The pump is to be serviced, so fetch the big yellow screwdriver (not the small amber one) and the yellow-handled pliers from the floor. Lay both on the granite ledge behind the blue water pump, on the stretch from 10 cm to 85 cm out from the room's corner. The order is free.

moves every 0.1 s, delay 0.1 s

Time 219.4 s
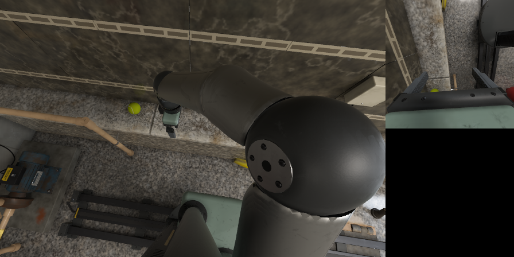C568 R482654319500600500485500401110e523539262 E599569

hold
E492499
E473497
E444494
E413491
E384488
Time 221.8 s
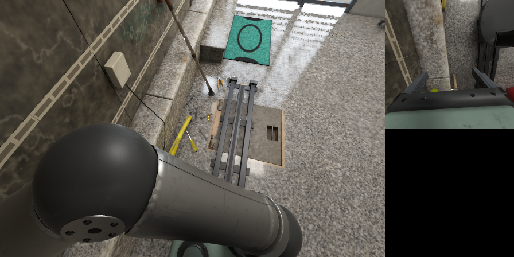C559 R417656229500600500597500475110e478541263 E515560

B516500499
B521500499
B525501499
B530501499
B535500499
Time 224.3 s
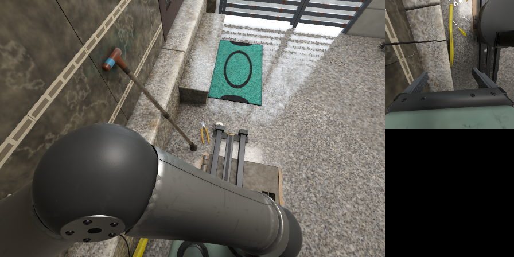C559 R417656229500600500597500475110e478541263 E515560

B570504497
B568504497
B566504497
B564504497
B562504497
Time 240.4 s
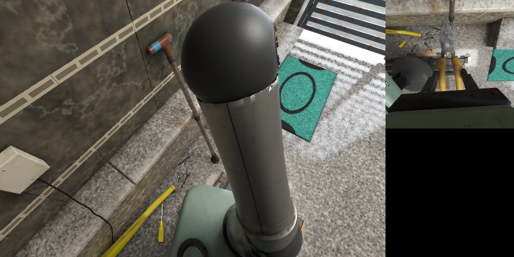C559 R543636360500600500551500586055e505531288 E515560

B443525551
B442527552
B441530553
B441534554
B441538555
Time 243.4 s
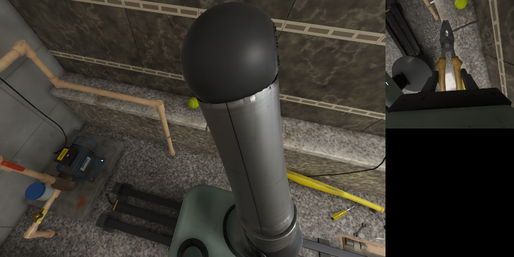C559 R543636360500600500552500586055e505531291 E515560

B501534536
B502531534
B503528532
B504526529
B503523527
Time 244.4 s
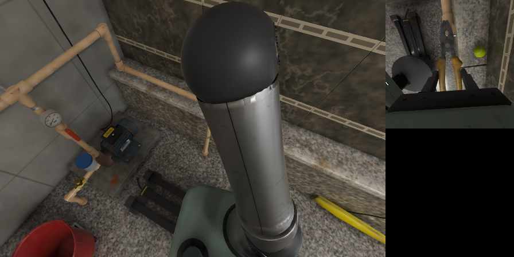C559 R543636360500600500552500586055e507531292 E515560

B502509513
B503507510
B502506508
B501504505
hold
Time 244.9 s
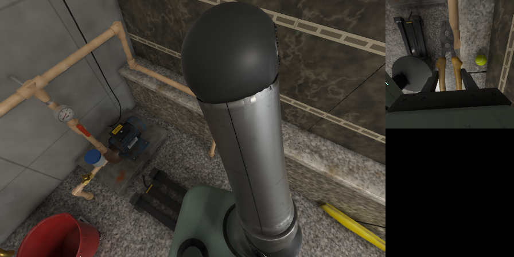C559 R543636360499600500552500586055e508531292 E515560

hold
hold
R500499503
R497499516
R495499532
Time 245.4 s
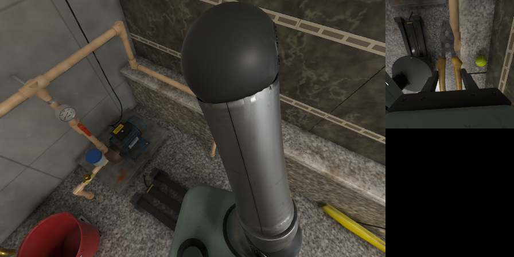C559 R543636362499600500552500586055e507532294 E515560

R493500545
R492500551
R491504553
R491509553
R492518551
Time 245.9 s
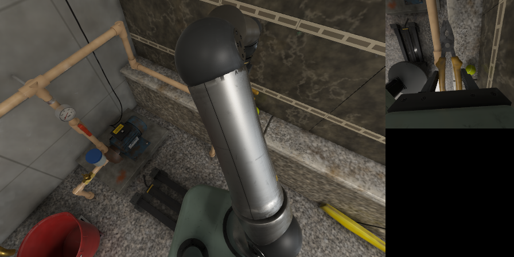C559 R538637387500600499552501586055e504548313 E515560

R493526546501501500500
R494536538
R495544529
R497550518
R499553510
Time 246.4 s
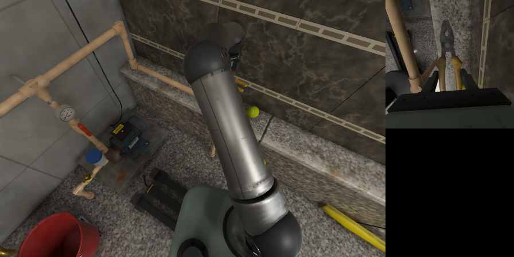C559 R535657408499600499552501585055e506568330 E515560

R499554505
R500554501e501528513
R500554499e503527512
R500553500e503530512
R501547500e503529510
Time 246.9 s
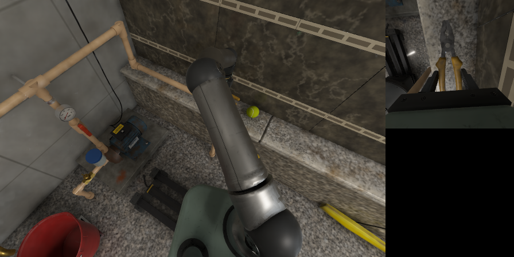C559 R535687410499600500552501585055e507585338 E515560

R501540500e504525508
R500528500
R500518500
R500508499
hold
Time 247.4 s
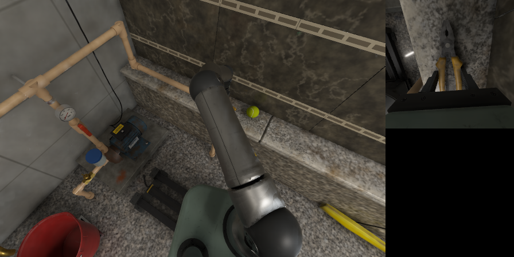C559 R535704410500600500552500585055e508594340 E515560

hold
hold
R499500500500500500524
hold
hold
hold
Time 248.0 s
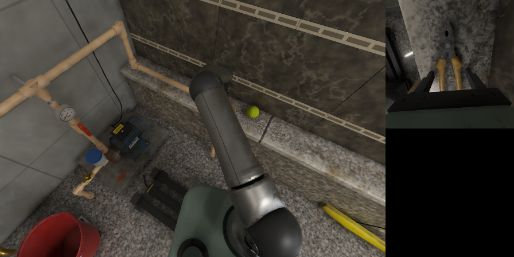C559 R535704410500600500552500585079e508594340 E515560

R500492500
R500479500500500499500
R500464500500500499476
R500454500
R500448500
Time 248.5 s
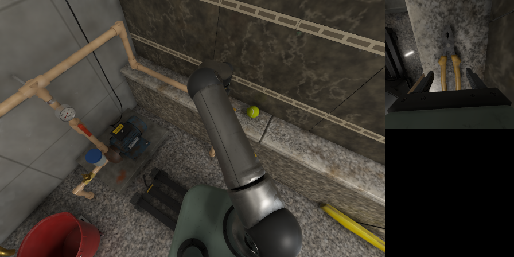C559 R535693410500600500552500585056e506585337 E515560

R500446500
R500445500
R500446498
R502447494
R502447489e502466482
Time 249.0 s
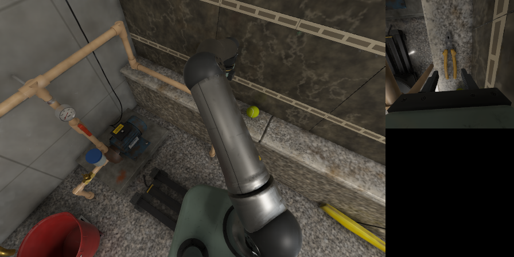C559 R535663409500600500552500585055e505568330 E515560

R503450481
R506456471
R507465461
R508474454
R509484450
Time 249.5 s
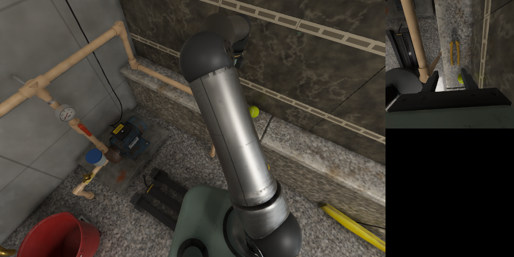C559 R538639394500600501552499585055e504548313 E515560

R509492447
R509497449
R509499452
R507501465
R503501484
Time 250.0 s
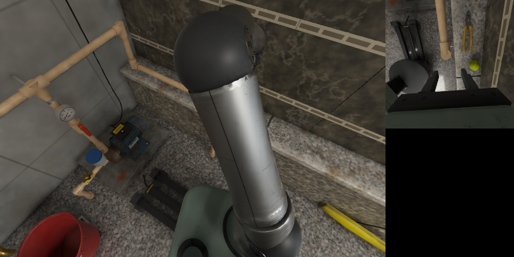C559 R542636367500600501552499585055e506534296 E515560

hold
hold
hold
B499499498
B498496493
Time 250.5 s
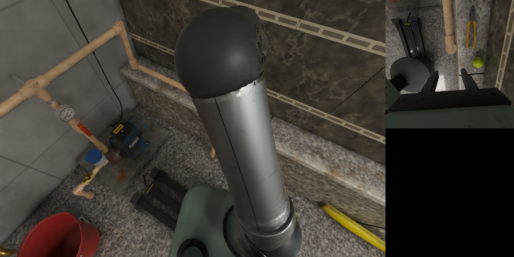C559 R543636365500600500552500585055e506534295 E515560

B498491485
B496485476
B494480468
B494474460
B493469453
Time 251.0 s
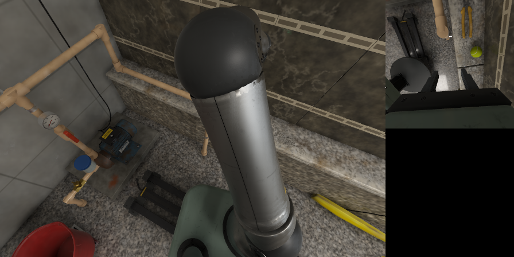C559 R543636365500600500552500585055e506534295 E515560

B492464447
B494460441
B496455435
B497450431
B499446427
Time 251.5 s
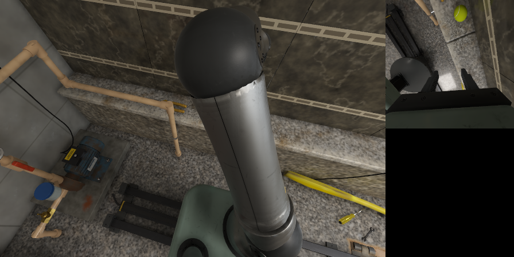C559 R543636365500600500552500585055e506534295 E515560

B502442423
B506440421
B510439419
B514439418
B518440418
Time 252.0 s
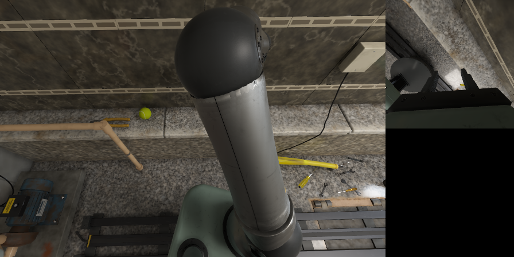C559 R543636365500600500552500585055e506534295 E515560

B521442419
B524445421
B526449424
B527454427
B528459431
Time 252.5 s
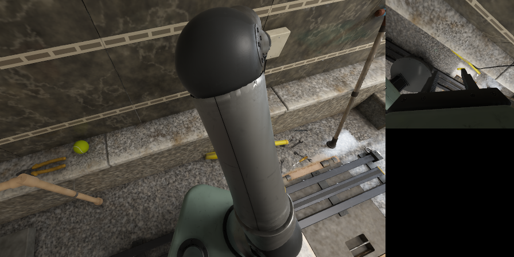C559 R543636365500600500552500585055e506534295 E515560

B528464435
B527468441
B524473447
B522478454
B519483461
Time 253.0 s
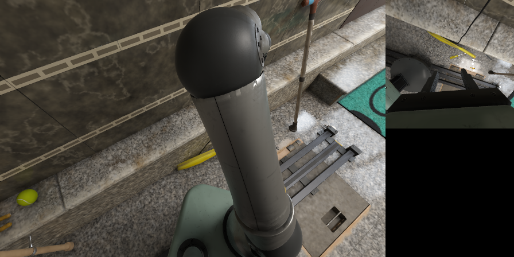C559 R543636365500600500552500585055e506534295 E515560

B515487469
B512491476
B508494484
B504497492
hold
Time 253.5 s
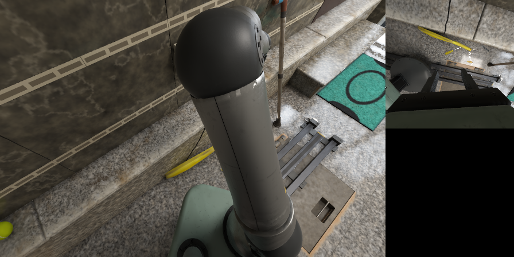C559 R543636365500600500552500585055e505534295 E515560

hold
hold
hold
hold
R501516499500504500500
R503533497500509500500
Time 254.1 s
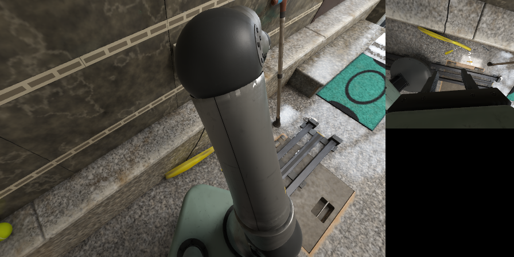C559 R543637366500600500553500585055e505535297 E515560

R504545496500512500500
R505550496500513500500
R504554496500514500500
R504553496500514500500
R505553496500514500500
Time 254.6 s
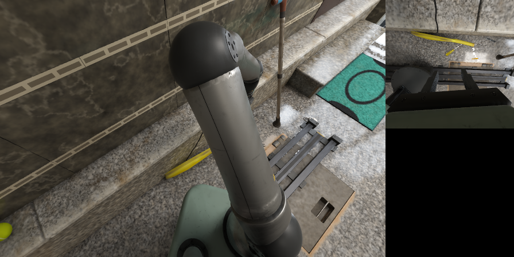C559 R545663363500600500572500570055e501548312 E515560

R505553496501515500500
R504553496501515500500
R504553495500514500500
R505553496500514500500
R505553496501514500500
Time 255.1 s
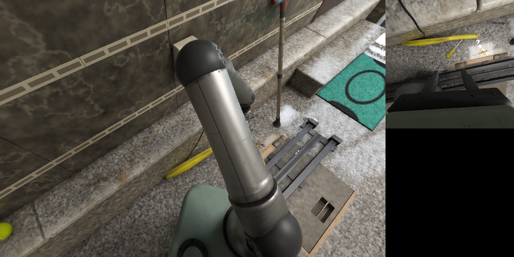C559 R548693361500600499588500548055e503566328 E515560

R505553496501514500500
R505553496500514500500
R504552496500514500500
R504552496501514500500
R504553496501514500500
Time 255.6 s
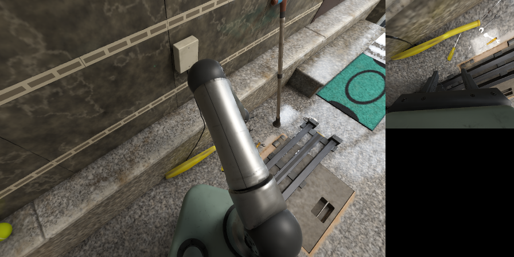C559 R550723359500600499598500522055e509588340 E515560

R504553496500514500500
R504553496500514500500
R504553497501514500500
R504553497501514500500
R504552497501514500500e511548501
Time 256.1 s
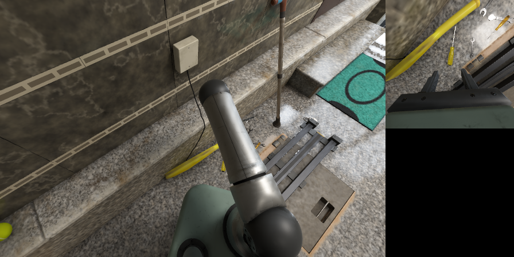C559 R553752357500600500600499495055e518614345 E515560

R504548497500511500500e509546498
R503542498500508500500e511540497
R501532499e510529497
R500521500e505519497
R501509501501500500500e501509498
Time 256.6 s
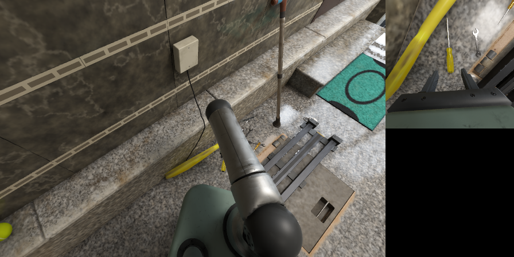C559 R554775355500600499598500480055e523633344 E515560

hold
R500500500
hold
R500502500
R500514501500501500500
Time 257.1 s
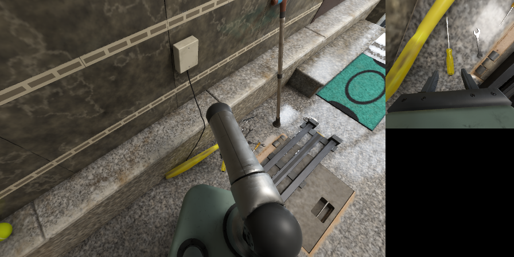C559 R554776355500600500598500480055e523634343 E515560

R501528502
R501539502500501500500
R500543502500501501500
R500540501
R500534501
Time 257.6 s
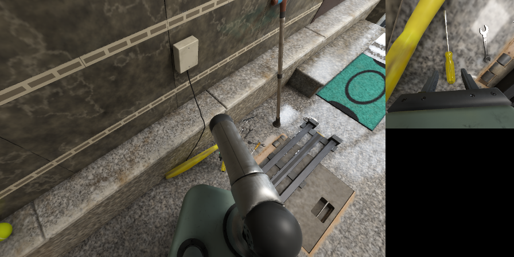C559 R554794356500600500598500478055e528653337 E515560

R500524501
R500516500
R500507501
R500502500
hold
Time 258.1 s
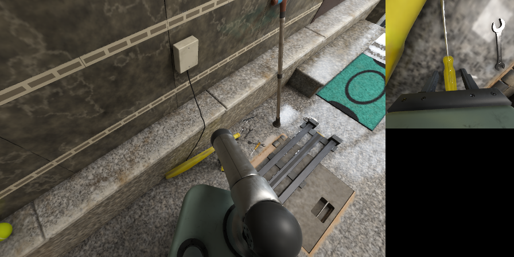C559 R554804356499600500598500478055e529662332 E515560

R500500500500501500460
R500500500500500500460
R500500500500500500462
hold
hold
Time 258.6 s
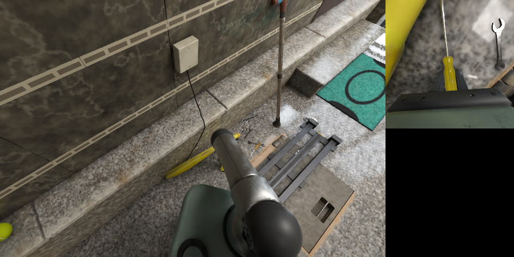C559 R554804356499600500597501477026e529662332 E515560

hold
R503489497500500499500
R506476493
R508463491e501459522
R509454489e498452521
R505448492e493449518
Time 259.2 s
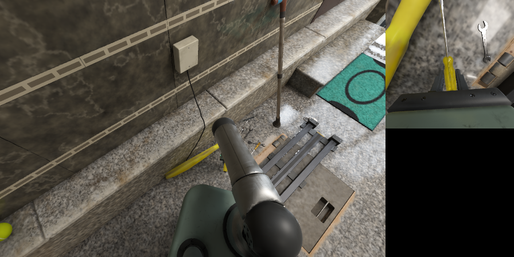C559 R558789353500600500597500477027e529645341 E515560

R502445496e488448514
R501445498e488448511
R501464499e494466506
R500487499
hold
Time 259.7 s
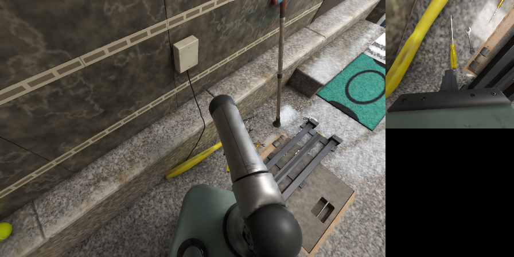C559 R558768352500600500597500477000e525625346 E515560

hold
R503513502500500500540
R507527503500501500540
R509538504500501500540
R509543505500501500516e516542491
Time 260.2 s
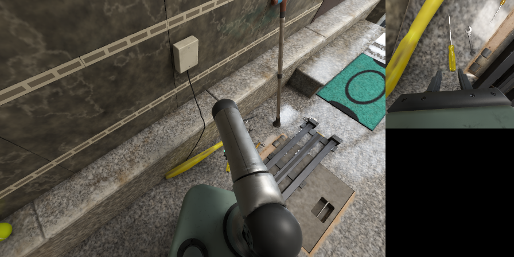C559 R561778353500600500597500477049e530634345 E515560

R507545504e512546487
R506544503e510545483
R503538502e508541483
R501532501e505534483
R500523501e503525487
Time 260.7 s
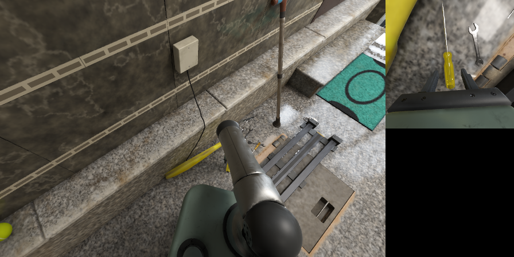C559 R563800354500600499597500476055e535657336 E515560

R500514501e502516491
R501507502e501508495
Re501503499
R500500500
R500499500500500500460
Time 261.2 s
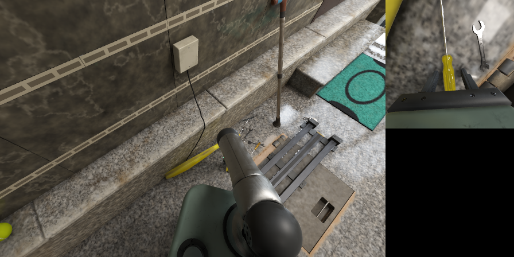C559 R563804354500600500597500476055e535662333 E515560

R500500500500500500460
R500500500500500500460
R500500500500500500474
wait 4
R500488500
R500475500501500501500
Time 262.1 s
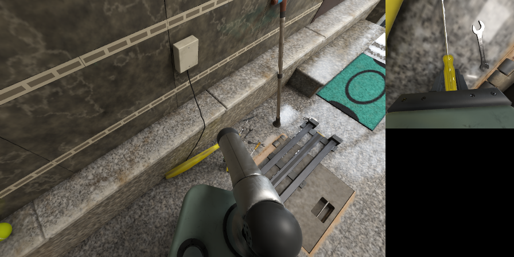C559 R563803354500600500597500476025e535659335 E515560

R500462500
R499454499e493453520
R499448500499500500500
R500445500
R499444500
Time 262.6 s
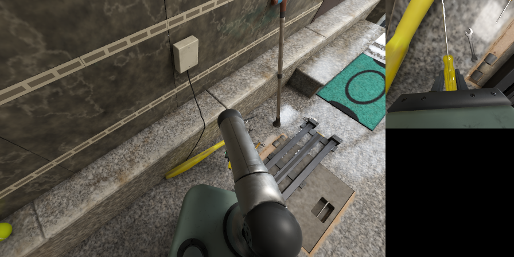C559 R563780355500600501597501476025e533633345 E515560

R499445500e490448508
R499446500499499500500e489449504
R499445500499497500500
R499444501500492500500e489451498
R498446501500486500500e484451494
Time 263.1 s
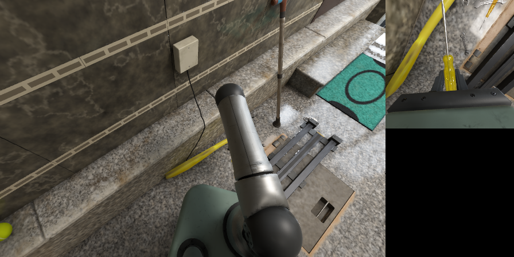C559 R563750355500600501598500479025e527605347 E515560

R497446502499483500500e485453491
R497446501499483500500e486452488
R497445502500483500500e488454486
R497446503500483500500
R496446503499484500500
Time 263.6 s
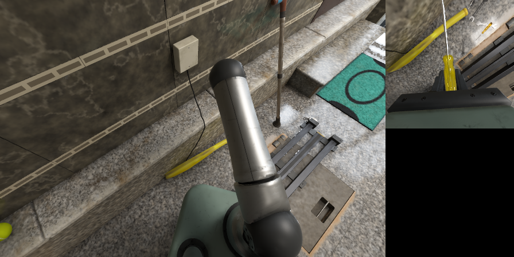C559 R561719356500600501599500511025e520579340 E515560

R495446503499484500500
R495446504500483500500
R494446504500483500500
R493446504500483500500
R492447505500483500500
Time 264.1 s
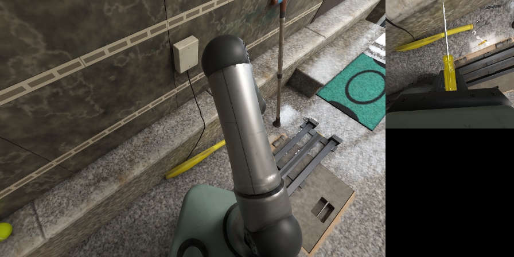C559 R558689358499600500591500542025e513556325 E515560

R492447506499484500500
R490447508499484500500
R488448509500483500500
R487448509500483500500
R485449511500483500500
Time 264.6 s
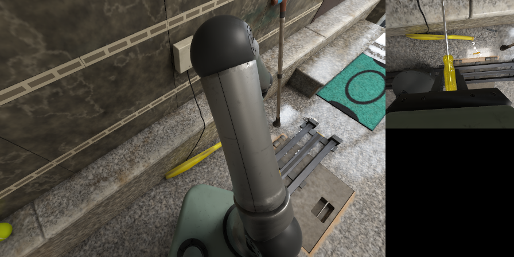C559 R553660361499600500573500568025e509540308 E515560

R483451512500484500500
R481456513500485500500
R482463512500487500500
R489479508500492500500
hold
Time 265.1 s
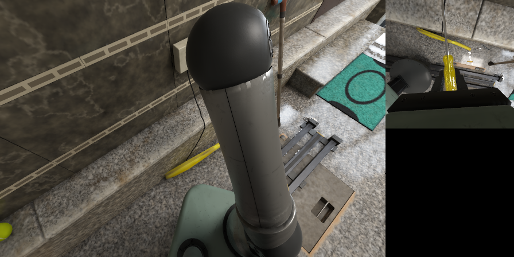C559 R543636368500600500552500586025e509533297 E515560

hold
R500500500
hold
B498501503
B494504507
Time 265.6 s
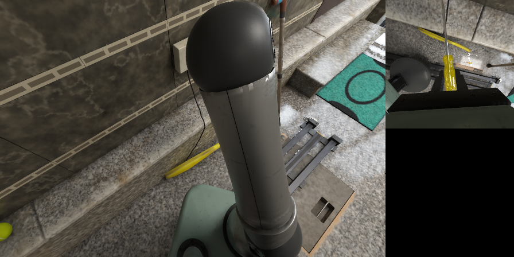C559 R543636368499600500551500586025e509533297 E515560

B490507512
B486510518
B483513523
B479517528
B475520532
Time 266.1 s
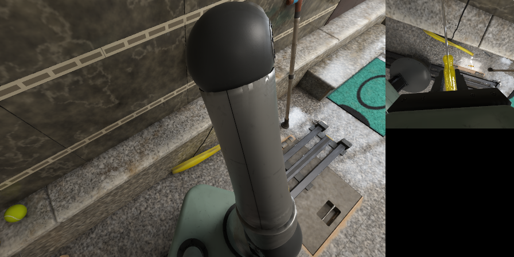C559 R543636368499600500551500586025e509533297 E515560

B471523537
B469528541
B467532545
B464536548
B463540552
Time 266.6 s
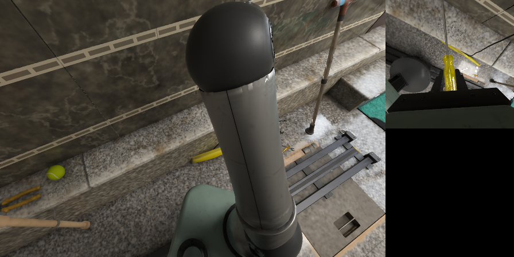C559 R543636368499600500551500586025e509533297 E515560

B462545555
B461549557
B461553559
B463557561
B464561563
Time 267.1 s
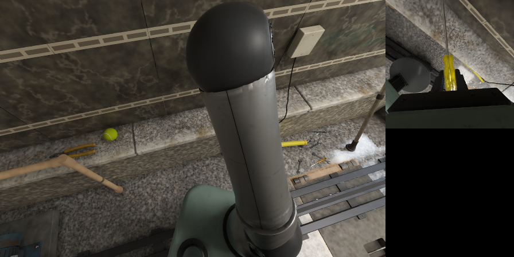C559 R543636368499600500551500586025e509533297 E515560

B466564564
B469566564
B473567564
B476568563
B479568562
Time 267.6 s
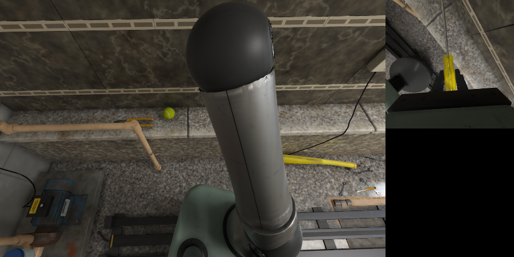C559 R543636368499600500551500586025e509533297 E515560

R500499500500500500500 B484567561
R501500500 B488565560
B490563558
B494560556
B497556553
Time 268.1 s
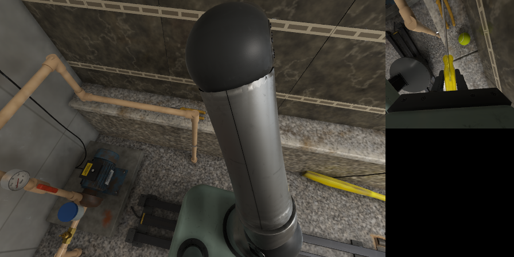C559 R543636368500600500551500586025e509533297 E515560

B499553550
B502548546
B503543542
B503538537
B504534533
